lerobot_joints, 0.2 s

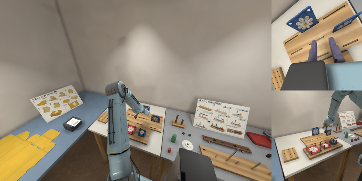R joints 56 48 -30 111 9 -17 40, 130 -602 169, -16 -69 -70, -95 30 -8, 30. Torso joints 585. Base. Camera -29 100 818, 30 -82 -50, -94 -34 0
{"j1.pos": 56.1, "j2.pos": 48.2, "j3.pos": -30.2, "j4.pos": 111.3, "j5.pos": 9.0, "j6.pos": -17.5, "j7.pos": 39.9, "grip.pos": 42, "t1.pos": 584.7, "forward.pos": 0.0, "left.pos": 0.0, "turn_left.pos": 0.0}

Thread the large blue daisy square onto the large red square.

{"j1.pos": 66.6, "j2.pos": 48.4, "j3.pos": -19.8, "j4.pos": 97.6, "j5.pos": 6.9, "j6.pos": 2.4, "j7.pos": 42.4, "grip.pos": 42, "t1.pos": 584.7, "forward.pos": 0.1, "left.pos": 0.0, "turn_left.pos": 0.0}
